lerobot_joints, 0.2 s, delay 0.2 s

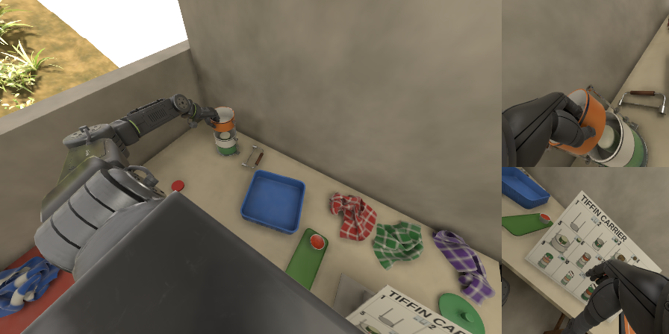R joints 28 117 -133 133 -87 -46 150, 60 -399 988, 0 0 -100, 100 0 0, 81, tips 13 -10 103, 18 89 104, 3 90 105, -11 90 102, -24 88 86. L joints 12 70 -20 72 105 -38 -48, 514 527 1014, 18 -2 -98, -93 32 -18, 0, tips 15 -34 104, 18 -46 106, 4 -41 103, -10 -39 101, -22 -41 91. Torso joints 886. Base. Head 35 55. Camera 110 42 1546, 47 33 -82, 57 -82 0
{"right_j1.pos": 27.5, "right_j2.pos": 116.9, "right_j3.pos": -133.3, "right_j4.pos": 132.9, "right_j5.pos": -87.4, "right_j6.pos": -46.3, "right_j7.pos": 149.6, "right_grip.pos": 100, "right_thumb_x.pos": 12.5, "right_thumb_y.pos": -10.4, "right_thumb_z.pos": 103.3, "right_index_x.pos": 17.7, "right_index_y.pos": 89.0, "right_index_z.pos": 104.3, "right_middle_x.pos": 3.3, "right_middle_y.pos": 89.6, "right_middle_z.pos": 105.3, "right_ring_x.pos": -10.5, "right_ring_y.pos": 89.9, "right_ring_z.pos": 102.2, "right_little_x.pos": -23.7, "right_little_y.pos": 87.9, "right_little_z.pos": 85.8, "left_j1.pos": 12.4, "left_j2.pos": 70.2, "left_j3.pos": -20.4, "left_j4.pos": 72.5, "left_j5.pos": 105.4, "left_j6.pos": -37.9, "left_j7.pos": -48.2, "left_grip.pos": 0, "left_thumb_x.pos": 14.9, "left_thumb_y.pos": -34.2, "left_thumb_z.pos": 103.7, "left_index_x.pos": 17.6, "left_index_y.pos": -46.1, "left_index_z.pos": 105.9, "left_middle_x.pos": 4.3, "left_middle_y.pos": -41.1, "left_middle_z.pos": 103.3, "left_ring_x.pos": -10.5, "left_ring_y.pos": -39.0, "left_ring_z.pos": 101.4, "left_little_x.pos": -22.4, "left_little_y.pos": -41.3, "left_little_z.pos": 90.6, "t1.pos": 886.2, "forward.pos": 0.0, "left.pos": 0.0, "turn_left.pos": 0.0, "pan.pos": 35.0, "tilt.pos": 55.0}

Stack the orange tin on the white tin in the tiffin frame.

{"right_j1.pos": 27.5, "right_j2.pos": 116.9, "right_j3.pos": -133.3, "right_j4.pos": 132.9, "right_j5.pos": -87.5, "right_j6.pos": -46.3, "right_j7.pos": 149.6, "right_grip.pos": 100, "right_thumb_x.pos": 12.5, "right_thumb_y.pos": -10.3, "right_thumb_z.pos": 103.3, "right_index_x.pos": 17.8, "right_index_y.pos": 89.0, "right_index_z.pos": 104.3, "right_middle_x.pos": 3.3, "right_middle_y.pos": 89.6, "right_middle_z.pos": 105.3, "right_ring_x.pos": -10.6, "right_ring_y.pos": 89.9, "right_ring_z.pos": 102.2, "right_little_x.pos": -23.7, "right_little_y.pos": 87.8, "right_little_z.pos": 85.8, "left_j1.pos": 12.2, "left_j2.pos": 69.0, "left_j3.pos": -20.3, "left_j4.pos": 71.5, "left_j5.pos": 105.3, "left_j6.pos": -37.5, "left_j7.pos": -49.5, "left_grip.pos": 0, "left_thumb_x.pos": 12.1, "left_thumb_y.pos": -69.9, "left_thumb_z.pos": 79.6, "left_index_x.pos": 14.3, "left_index_y.pos": -17.3, "left_index_z.pos": 88.8, "left_middle_x.pos": 4.1, "left_middle_y.pos": -33.9, "left_middle_z.pos": 99.2, "left_ring_x.pos": -9.5, "left_ring_y.pos": -36.0, "left_ring_z.pos": 100.4, "left_little_x.pos": -20.4, "left_little_y.pos": -38.3, "left_little_z.pos": 89.6, "t1.pos": 886.2, "forward.pos": 0.1, "left.pos": 0.0, "turn_left.pos": 0.0, "pan.pos": 34.9, "tilt.pos": 55.0}
